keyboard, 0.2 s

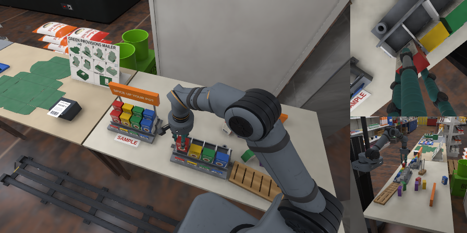R 30 676 350, 4 100 -1, 95 -4 -32, 42. Base. Camera 813, 0 81 59, 100 0 0

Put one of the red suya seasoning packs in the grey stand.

> d2 f21 j1 x4
